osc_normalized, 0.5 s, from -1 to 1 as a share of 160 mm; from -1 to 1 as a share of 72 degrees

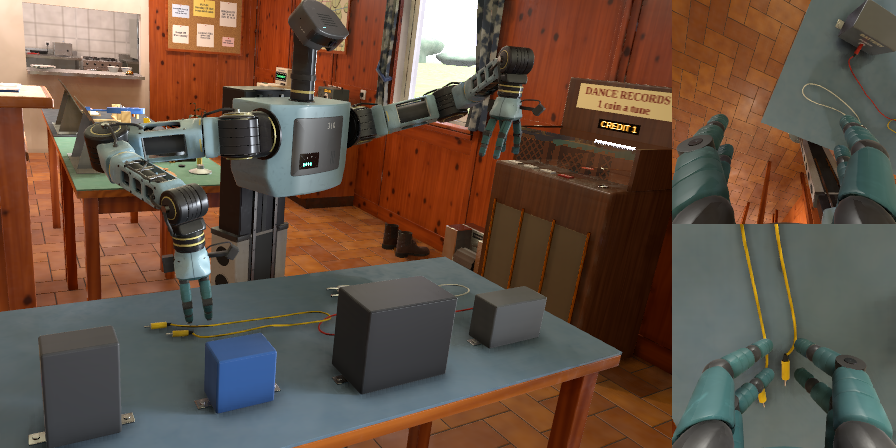R 213 -460 54, 7 11 -99, 82 -57 0, 21, tips 19 -19 131, 19 19 132, -19 19 131, -19 -19 131. L 487 277 359, 0 0 -100, 0 -100 0, 112, tips 19 66 131, 19 -66 131, -19 -66 131, -19 66 131. Base. Camera 1027 -1140 571, -56 77 -29, 79 61 9

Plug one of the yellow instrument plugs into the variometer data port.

[-0.015, -0.039, -0.109, -0.002, 0.007, -0.007, 0.62, 0.000, 0.000, 0.000, 0.000, 0.000, 0.000, 0.000, 0.000, 0.000, 0.000, 0.000, 0.000, -0.002, 0.001, 0.001, 0.000, 0.000, 0.000, -1.00, 0.000, 0.000, 0.000, 0.000, 0.000, 0.000, 0.000, 0.000, 0.000, 0.000, 0.000, 0.000, 0.000, 0.000, 0.000]
